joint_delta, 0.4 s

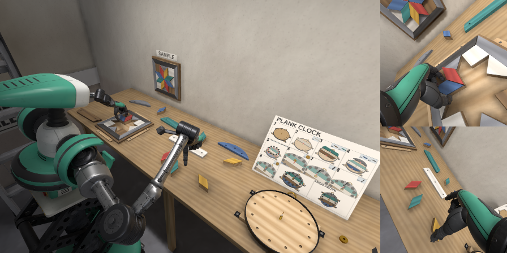R joints 116 106 -76 114 110 -82 -18, 395 -426 181, -1 0 -100, 87 49 -1, 70, tips 15 -11 123, 16 105 124, 6 43 77, -10 41 66, -21 39 60. L joints 98 78 -85 129 59 -69 57, 496 246 40, 1 0 -100, -100 0 -1, 28, tips 15 -17 124, 15 -77 126, 6 -43 74, -10 -40 66, -22 -39 59. Torso joints 173. Base. Camera -97 -832 764, 64 52 -57, 64 -77 2

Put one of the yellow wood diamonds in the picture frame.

R494492495489494508499498t500502501i500498501m500500497l500500500 L504499505499507494497501t500499500m500500500r500500500l500500500 B500500500
